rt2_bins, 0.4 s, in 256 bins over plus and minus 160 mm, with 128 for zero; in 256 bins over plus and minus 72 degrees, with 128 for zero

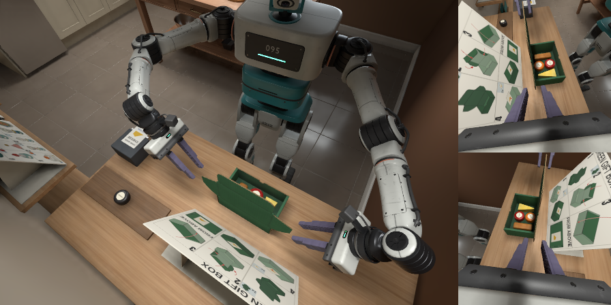R 573 -69 194, 4 57 -82, 100 -8 0, 35. L 604 298 193, -5 -57 -82, -100 8 0, 35. Base. Camera 824 215 850, -46 -28 -84, -47 88 -3

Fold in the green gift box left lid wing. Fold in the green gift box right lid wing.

0 129 139 111 128 128 128 185 128 116 112 128 128 128 185 128 128 128
